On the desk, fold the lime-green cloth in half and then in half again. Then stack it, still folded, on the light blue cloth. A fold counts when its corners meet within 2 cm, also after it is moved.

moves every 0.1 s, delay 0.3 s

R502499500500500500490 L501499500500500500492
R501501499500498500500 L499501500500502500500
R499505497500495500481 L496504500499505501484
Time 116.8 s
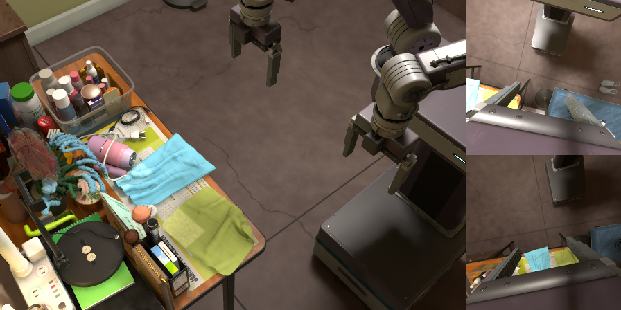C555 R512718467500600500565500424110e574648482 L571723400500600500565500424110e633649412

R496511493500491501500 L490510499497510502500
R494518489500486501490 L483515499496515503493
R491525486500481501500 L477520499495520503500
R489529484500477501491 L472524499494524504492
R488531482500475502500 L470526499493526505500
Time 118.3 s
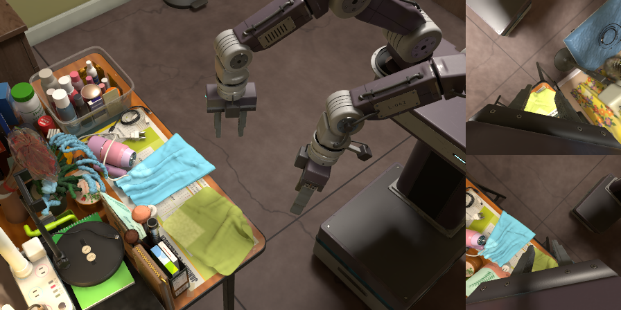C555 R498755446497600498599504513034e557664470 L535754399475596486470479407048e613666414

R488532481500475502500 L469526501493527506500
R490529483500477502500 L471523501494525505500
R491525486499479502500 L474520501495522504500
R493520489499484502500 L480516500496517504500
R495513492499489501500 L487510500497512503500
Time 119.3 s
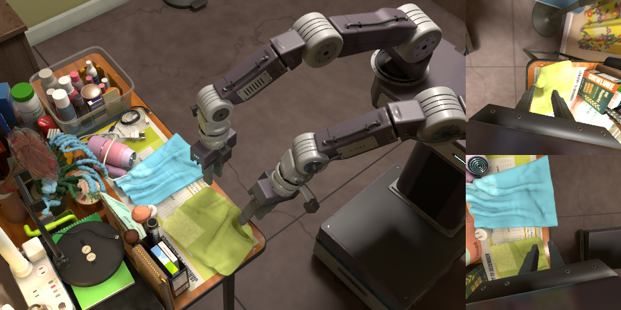C555 R488781432495600495568507573024e545689461 L510775400457590494422460453040e600692411

hold
hold
R502498501 L502498500
hold
R502498500 L502498500
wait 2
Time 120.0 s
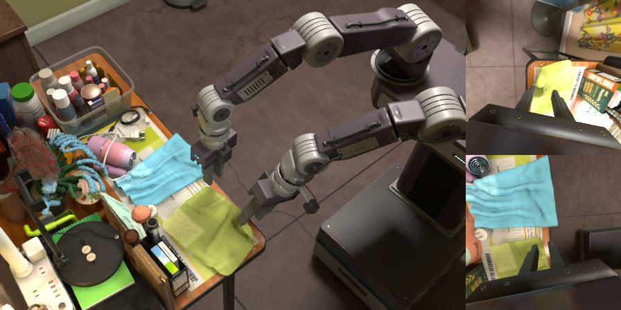C555 R488780432495600495568507573024e545689461 L510775400457590495421459453040e600692411

L502500500
R501503500 L501503500
R500509500 L500508500
R498516499 L498514499
R498519498 L497517499
R499517499 L499516499
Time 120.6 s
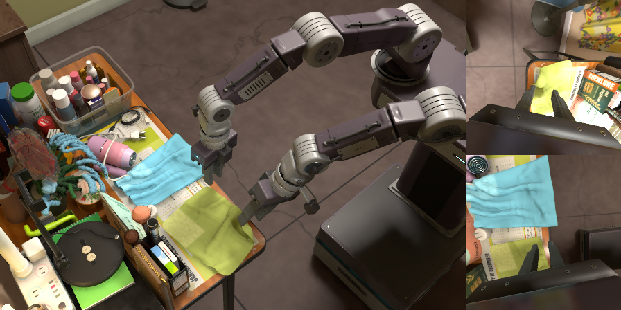C555 R488782432495600495568507573024e545690461 L510776400457590495421460453040e599693411

R500513499 L500512499
R500508500 L501508500
R501505500500500500492 L502505500500500500487
L502502500
R502501500500500500490 L501501500500500500473
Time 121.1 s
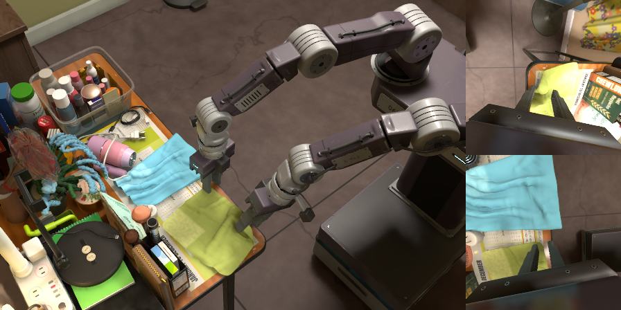C555 R487790432495600495568507573024e544697460 L509783399457590495421460453040e598699411

R500500499 L501501500
R499500498500500500492 L502502500500500501493
R499499497 L502502500500500501493
R499499497 L502502500
R499499498 L501502500
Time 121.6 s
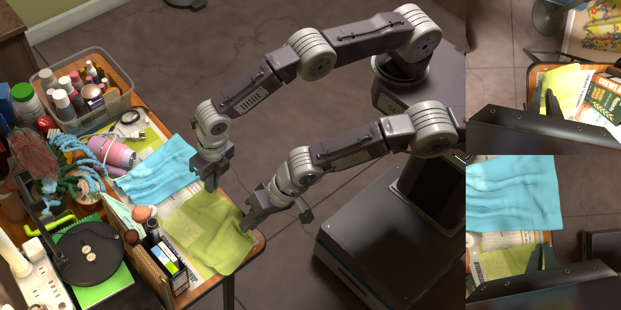C555 R486792431496600495568507573000e543699460 L509785399457590495421460453003e598702411

R499499498 L501502500
hold
R501500499
hold
hold
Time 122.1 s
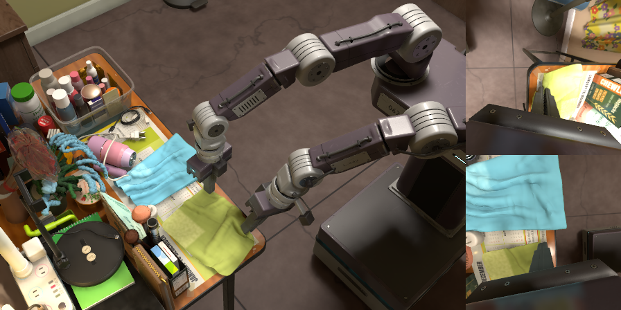C555 R485792430496600495568507573000e543702459 L509787399456590495422459453003e598702411

R501496500500500501510 L503496500
R501493500500500501524 L504494500
R503489501 L506490501
R504487502 L508489501
R504488503 L508489501
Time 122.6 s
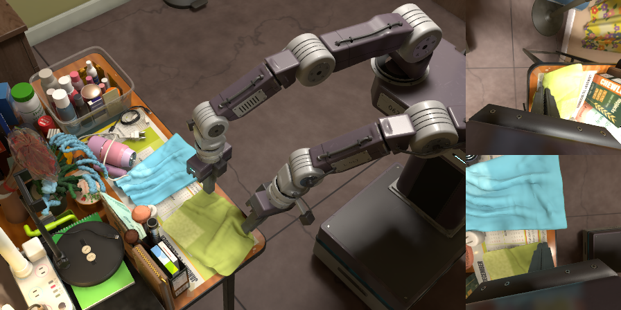C555 R485791430495600495568507573024e543701459 L509786399456590495422459453003e598700411

R503491502 L507492500
R503495501 L504495500
R502497500
hold
hold
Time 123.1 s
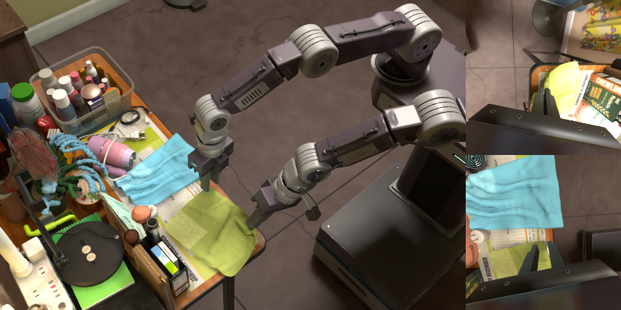C555 R486786431495600495568507573024e544696460 L512782400456590495422459453003e599693411

hold
R504503500
R506508500
R506511500
R505511500
R503508500
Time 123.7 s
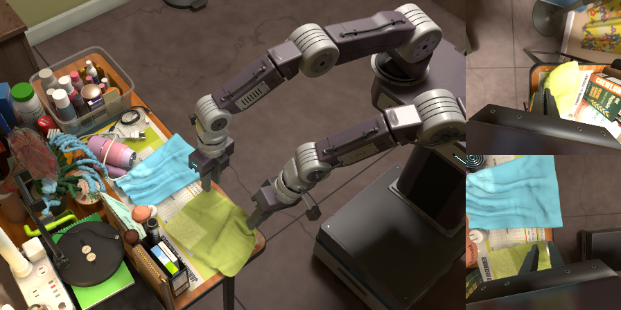C555 R487788431495600495568507573024e544696460 L512782400456590495422459453003e599693411

R502505500500500500493
R501502500
R501501500500500500485
R500501499
R500501498500500500495
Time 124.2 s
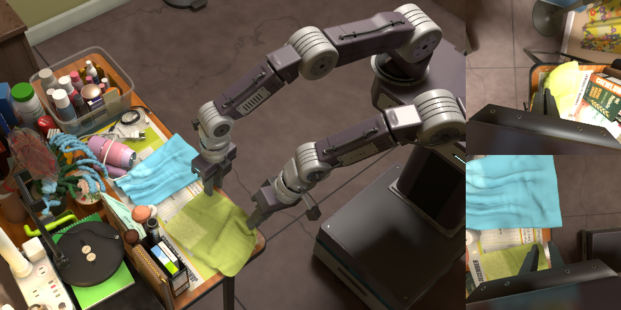C555 R488792431495600495568507573017e544698459 L512782400456590495422459453003e599693411

R499501497
R499504497
R498505497
R498505498
R499504499
